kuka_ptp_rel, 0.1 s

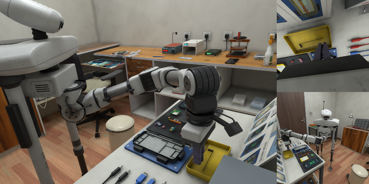R joints -8 106 77 81 76 105 138, 704 -311 40, 0 0 -100, -56 -83 0, 5. Torso joints 380. Base. Camera 601 -732 419, -9 92 -38, 99 7 -9

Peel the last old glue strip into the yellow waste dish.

PTP_REL {A1 -0.38, A2 0.00, A3 0.84, A4 0.79, A5 -0.20, A6 -0.92, A7 0.15}
GRIP(0.0)
SET_torso({t1 0.9})
